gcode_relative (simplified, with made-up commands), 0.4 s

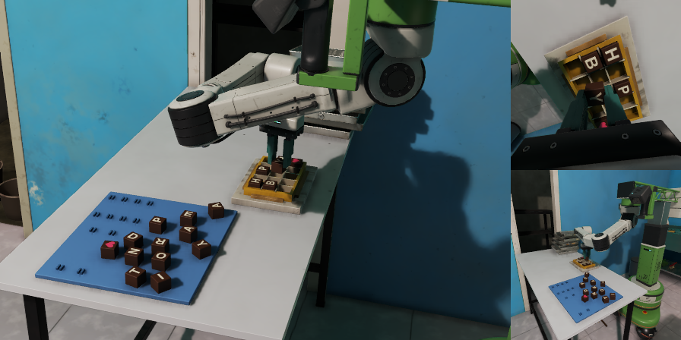R 568 -223 93, 0 0 -100, 98 -21 0, 29. Base. Camera 289 1256 811, 20 -87 -45, -97 -24 4

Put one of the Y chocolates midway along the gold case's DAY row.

G91 G1 X-19.7 Y-21.4 Z-7.7 A-0.5 B0.2 C8.5 S27.2
